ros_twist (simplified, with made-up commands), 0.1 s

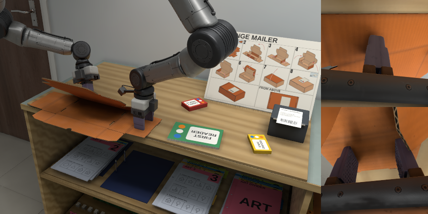R 140 -223 824, 0 0 -100, 100 0 0, 60. L 192 51 854, -37 -39 -84, 14 -92 37, 0. Base. Camera -733 -674 1404, 81 36 -47, 41 -91 2

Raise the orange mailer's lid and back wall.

right_twist: {linear: {x: 0.000, y: 0.000, z: 0.000}, angular: {x: 0.00, y: 0.00, z: 0.00}}
right_gripper: {position: 0.060}
left_twist: {linear: {x: 0.000, y: 0.001, z: 0.000}, angular: {x: -0.06, y: 0.03, z: 0.02}}
left_gripper: {position: 0.001}
cmd_vel: {linear: {x: 0.000, y: 0.000}, angular: {z: 0.00}}
